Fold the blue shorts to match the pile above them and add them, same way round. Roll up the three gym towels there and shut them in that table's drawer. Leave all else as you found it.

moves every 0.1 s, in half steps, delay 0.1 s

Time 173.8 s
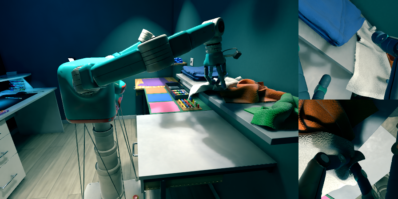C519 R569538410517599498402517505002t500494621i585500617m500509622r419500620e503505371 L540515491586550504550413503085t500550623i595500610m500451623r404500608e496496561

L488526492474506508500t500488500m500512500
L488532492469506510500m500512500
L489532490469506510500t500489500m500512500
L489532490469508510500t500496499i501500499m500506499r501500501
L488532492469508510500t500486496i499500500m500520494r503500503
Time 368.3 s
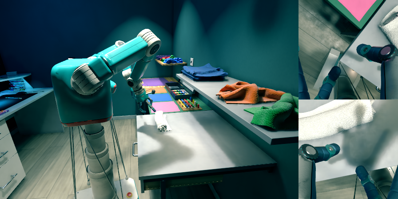C519 R493599490537592510423537448037t500475623i596500608m500525623r405500610e497497442 L474599550536593511593464499037t500525623i595500610m500475623r404500608e434503596

B476511607
B476512607
B478514606
B480516601
R502498501 B481518599
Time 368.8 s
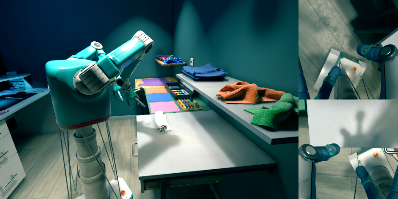C519 R471599505532592521440537429037t500475623i596500608m500525623r405500610e489497460 L436599557531593521590464526037t500525623i595500610m500475623r404500608e385503590

B483519594
B485521585
B487523577
B490524570
B492525560
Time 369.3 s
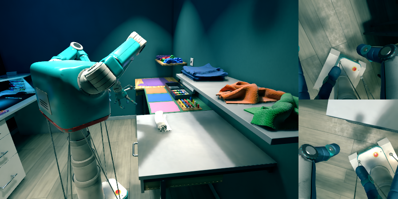C519 R453599513527592527458537417037t500475623i596500608m500525623r405500610e480497474 L407599556526593527582464545037t500525623i595500610m500475623r404500608e349503576

B495527543
R503498499 B498528528
L502498501 B499529510
B497530490
R502498496 B493530480
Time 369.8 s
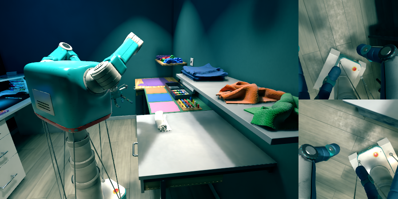C519 R444599518524592530468537413037t500475623i596500608m500525623r405500610e477497482 L394599556522593530576464555037t500525623i595500610m500475623r404500608e335503569

B489528481
L499496497 B486526484
B484525478
R501498498 B482523471
L501498498 B480521465
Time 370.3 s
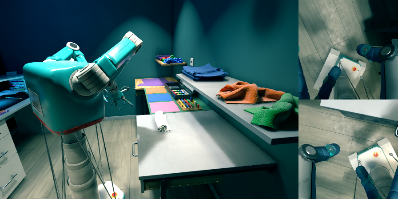C519 R449599505528592526455537419037t500475623i596500608m500525623r405500610e475497464 L406599550527593526583464542037t500525623i595500610m500475623r404500608e349503572

B478519458
B477517454
B476515449
R501498498 B475512445
L501498498 B475509443
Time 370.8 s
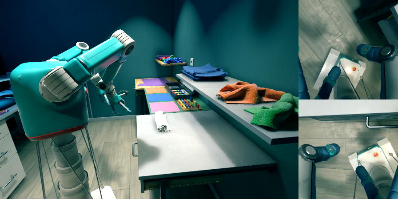C519 R451599481533592519437537432037t500475623i596500608m500525623r405500610e466497436 L419599535532593519591464521037t500525623i595500610m500475623r404500608e369503571

B475506442
B475504439
R500498500500502500500 B476501435
B477499432
B478498427
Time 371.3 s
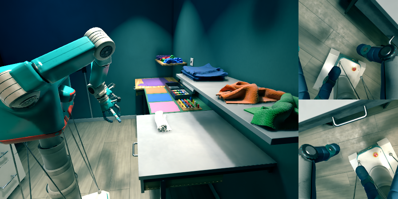C519 R445599455537592509421537451037t500475623i596500608m500525623r405500610e448497408 L429599516536593510593464496037t500525623i595500610m500475623r404500608e390504563

B478496424
B480494426
L500498500 B482493427
B483491429
B485490433
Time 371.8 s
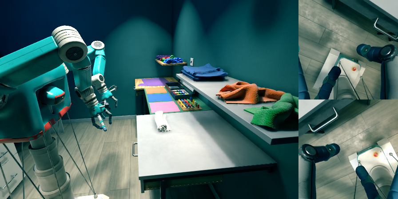C519 R436599436538592501412537470037t500475623i596500608m500525623r405500610e429497389 L434599499538593502590464476037t500525623i595500610m500475623r404500608e406504553

B487489438
L500498500 B490487448
B493486458
B496485471
L499498502 B500484484
